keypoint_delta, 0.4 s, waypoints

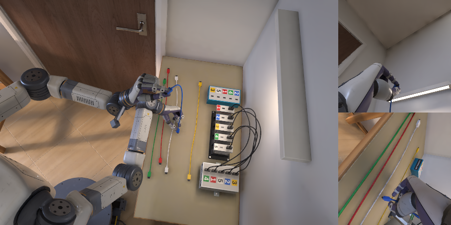R 87 1160 439, 47 59 -65, 59 34 73, 6, tips 15 31 124, 16 61 124, 6 43 74, -10 40 65, -21 39 59. L 18 725 391, 97 -18 -16, 14 96 -25, 0, tips 16 -37 125, 17 -55 126, 7 -45 62, -10 -43 56, -22 -42 51. Base. Camera 2000, 4 91 40, 100 -4 0

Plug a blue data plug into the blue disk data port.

R503503495503504506495500497t500512496i501488497m500500496r500500497l500501497 L500500500500500500500500500t503477491i503521490m500500501r500500500l500500500 B500500500
